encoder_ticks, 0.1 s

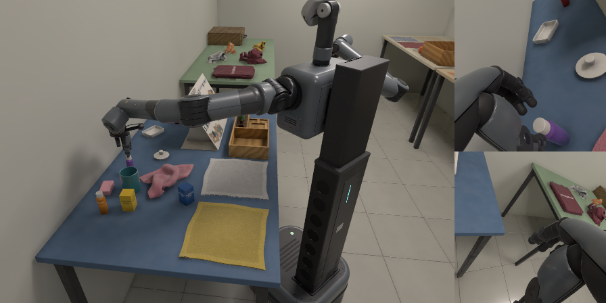R joints -36 58 53 136 76 -81 11, 371 -479 265, 0 0 -100, 100 0 0, 96, tips 17 -13 122, 29 106 123, 6 107 125, -18 107 121. L joints 19 93 -32 75 123 -48 -45, 525 606 123, 0 0 -100, -94 35 0, 39, tips 17 -20 123, 26 -77 125, 6 -75 124, -13 -40 66. Torso joints 660. Base. Camera -599 968 789, 66 -54 -52, -63 -78 -1
1638,2707,2651,3594,2916,1131,2173,96,17,-13,122,29,106,123,6,107,125,-18,107,121,2263,3101,1682,2897,3450,1504,1534,39,17,-20,123,26,-77,125,6,-75,124,-13,-40,66,660,0,0,2048

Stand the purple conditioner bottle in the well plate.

1638,2707,2651,3594,2916,1131,2173,96,17,-13,122,29,106,124,6,107,125,-18,107,121,2261,3081,1679,2885,3440,1512,1525,41,17,-18,123,26,-76,124,6,-76,125,-13,-40,67,660,0,0,2048
